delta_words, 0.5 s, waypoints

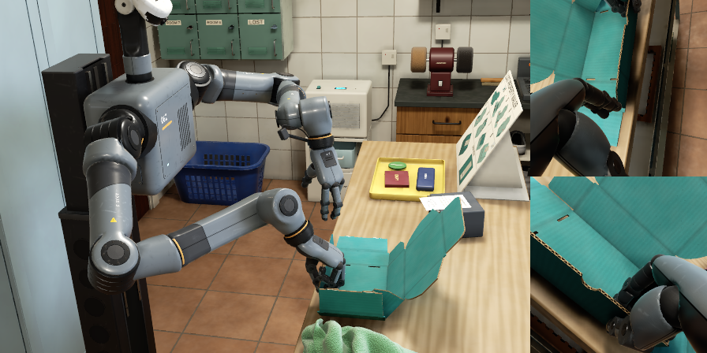R 83 808 1266, -10 99 2, 99 10 -12, 0, tips 16 39 122, 24 54 124, 6 53 124, -14 42 57. L 91 728 1543, -19 92 33, -46 -38 80, 96, tips 17 13 122, 29 -103 124, 6 -107 124, -13 -40 67. Base. Camera 1688, -2 39 92, 100 5 0

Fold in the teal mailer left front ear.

R down 9 tipaway 0t505529485i499484493m500484491r500500500 L right 0t500500500i501497499m500501500r500500501 B500500500
